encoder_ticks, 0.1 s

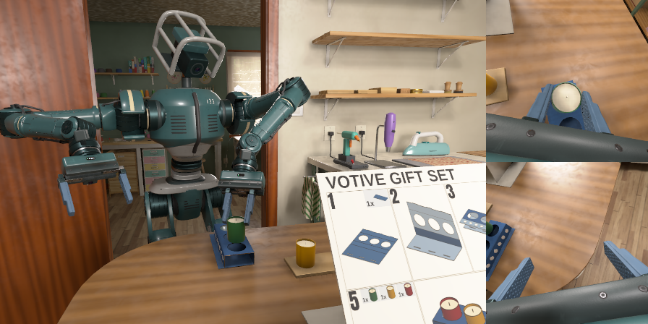R joints 65 86 -70 125 -116 49 33, 469 -329 157, 65 17 -74, 25 -97 0, 110. L joints 105 12 -126 91 -117 27 63, 567 -44 101, 51 -43 -75, -64 -77 0, 43. Torso joints 405. Base. Camera 1172 -317 362, -89 43 -18, 44 90 -1
2789,3029,1248,3475,728,2609,2423,110,3247,2186,611,3079,717,2357,2767,43,405,0,0,2048

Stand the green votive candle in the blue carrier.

2788,3030,1248,3475,729,2607,2422,110,3213,2182,616,3061,678,2357,2783,38,405,0,0,2048
